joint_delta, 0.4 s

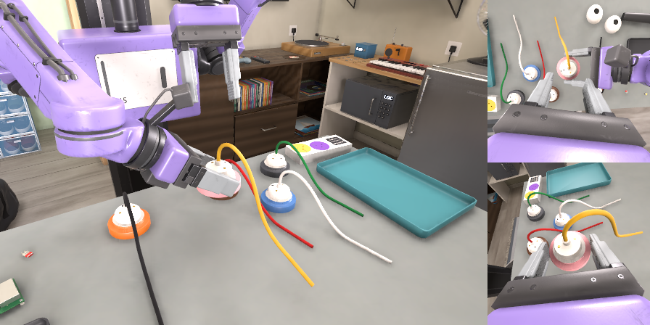R joints 134 5 22 75 59 -70 96, 599 -10 130, -4 81 -58, 100 5 0, 74. L joints 143 14 61 80 -29 -89 -105, 568 0 257, 37 -4 -93, -11 -99 0, 56. Torso joints 569. Camera 1005 -191 405, -76 43 -49, 48 88 3

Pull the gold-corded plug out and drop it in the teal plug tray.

R521501505489500476536490 L480496487516463547496500
